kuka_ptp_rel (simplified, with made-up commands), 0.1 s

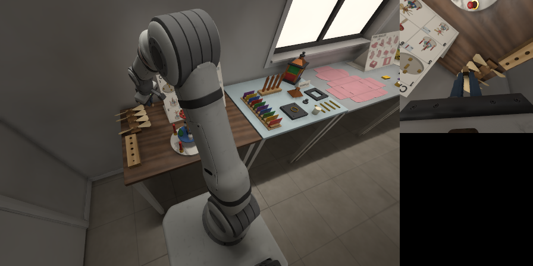R joints -16 24 102 -9 31 -24, 651 149 233, 41 3 -91, -67 69 -28, 11. Torso joints 522. Base. Camera -5 123 728, 59 -22 -78, -36 -93 0

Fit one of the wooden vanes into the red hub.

PTP_REL {A1 1.58, A2 -2.53, A3 2.35, A4 0.39, A5 0.23, A6 4.33}
GRIP(6.3)
